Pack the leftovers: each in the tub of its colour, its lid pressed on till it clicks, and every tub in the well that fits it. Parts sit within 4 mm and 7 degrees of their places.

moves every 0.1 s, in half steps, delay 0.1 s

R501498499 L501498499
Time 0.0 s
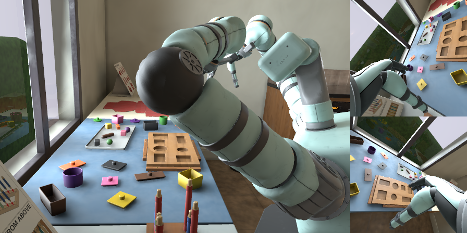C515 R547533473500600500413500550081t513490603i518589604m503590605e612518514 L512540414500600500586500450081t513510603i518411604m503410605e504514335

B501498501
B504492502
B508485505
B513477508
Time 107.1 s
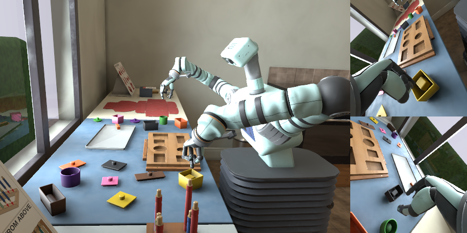C515 R497572599500600500417500445018t513518604i512561605m506536562e571557651 L522595441500600500558500418000t518463568i515461604m505463563e597527394

hold
L503498500
hold
L501500501
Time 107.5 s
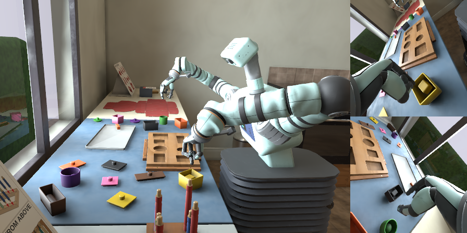C515 R497572599500600500417500445018t513518604i512561605m506536562e571557651 L522593442500600500558500418000t518463568i515461604m505463563e597527394

L501510510501500501500
L503524520
L503528523
L501522518
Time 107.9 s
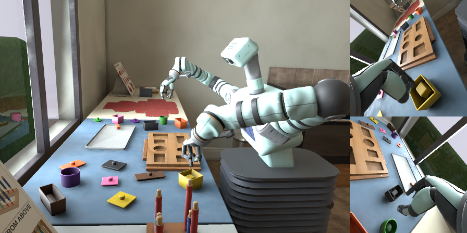C515 R497572599500600500417500445018t513518604i512561605m506536562e571557651 L522597445500600500558500418000t518463568i515461604m505463563e595528393

L503512511
hold
hold
hold
L501508499
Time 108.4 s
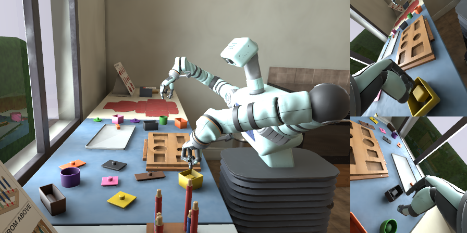C515 R497572599500600500417500445018t513518604i512561605m506536562e571557651 L522600447500600500558500418000t518463568i515461604m505463563e593531392

L500518500
L500520500
L503518500499500499500
L504510501489500492500
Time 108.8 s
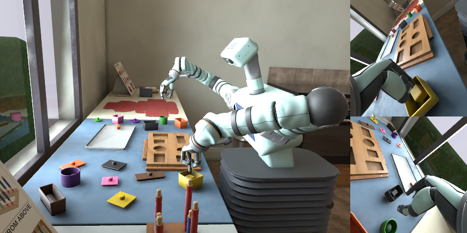C515 R497572599500600500417500445018t513518604i512561605m506536562e571557651 L521604447500600500558500418000t518463568i515461604m505463563e590534391

L504500501479500484500
L501500499475500483500
L500500497475500483500
L500500497475500480500
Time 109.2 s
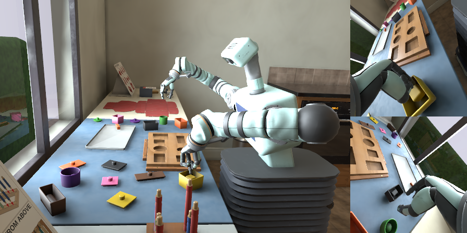C515 R497572599500600500417500445018t513518604i512561605m506536562e571557651 L522605448509599488557484419000t518463568i515462604m505463563e585544387

L501500499475500483500
L501500499484500490500
L503496500496500499500
L501480501510500507500
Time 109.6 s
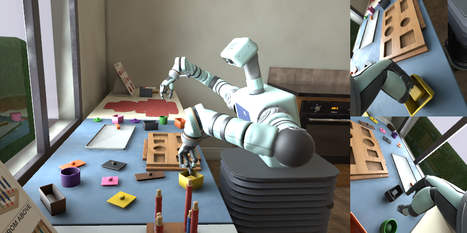C515 R497572599500600500417500445018t513518604i512561605m506536562e571557651 L522605447521594472554465423000t518463568i515463604m505463563e574556387

L500464500520500514500i499497501e540466497
L506456489525500517500i500498501
L510458482527502518500
L508464475525502520500
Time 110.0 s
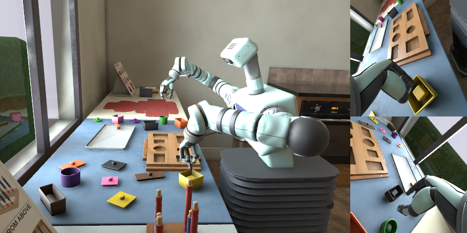C515 R497572599500600500417500445018t513518604i512561605m506536562e571557651 L522599446513598485556480420000t518463568i514460605m505463563e584545387

L504470470523498520500
L501482479513498513500
L501494490504500504500
hold
